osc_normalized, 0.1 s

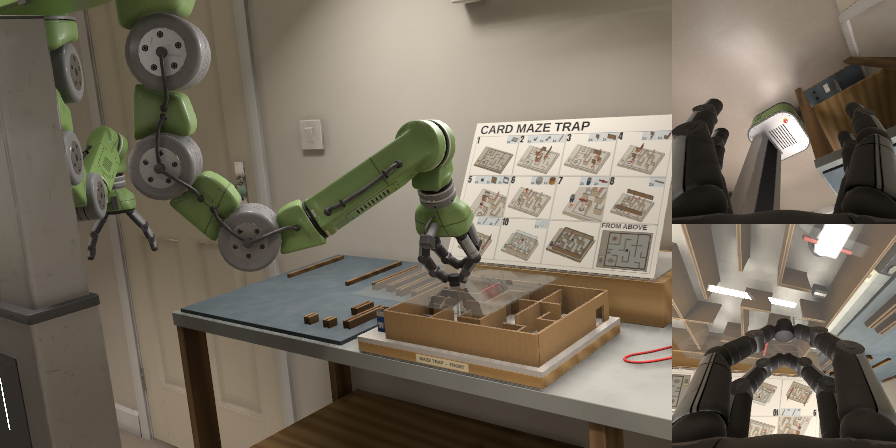R 447 -433 124, 41 12 -90, -27 96 1, 15, tips 19 -15 146, 18 17 146, -18 5 146, -18 -6 146. L 341 467 118, 0 0 -100, 83 -55 0, 126, tips 18 74 147, 18 -74 147, -18 -74 147, -18 74 147. Base. Camera -624 -1189 462, 71 68 -18, 68 -73 -10

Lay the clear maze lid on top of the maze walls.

[-0.011, -0.079, -0.016, 0.000, 0.000, 0.000, 0.99, 0.000, 0.000, 0.000, 0.000, 0.000, 0.000, 0.000, 0.000, 0.000, 0.000, 0.000, 0.000, 0.000, 0.000, 0.000, 0.000, 0.000, 0.000, -1.00, 0.000, 0.000, 0.000, 0.000, 0.000, 0.000, 0.000, 0.000, 0.000, 0.000, 0.000, 0.000, 0.000, 0.000, 0.000]
